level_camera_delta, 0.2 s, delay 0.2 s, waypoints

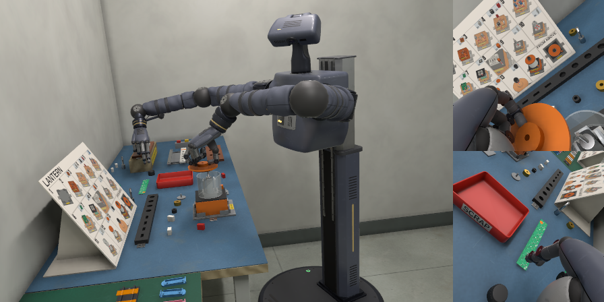R -403 471 1750, 0 100 0, 17 0 -99, 96, tips 15 -10 124, 23 99 126, 6 103 125, -10 40 66, -22 39 59. L -110 378 1231, -3 100 -1, 100 3 9, 19, tips 17 -23 107, 17 -69 108, 6 -45 63, -10 -43 56, -22 -42 51. Base. Camera 555, -2 26 97, 100 9 0

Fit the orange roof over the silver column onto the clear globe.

R500500499500500500499t500501501i500504499m500500500r500500499l500500500 L510503549501500500485t500494498i501507497m500500500r500500500l501501501 B500500500
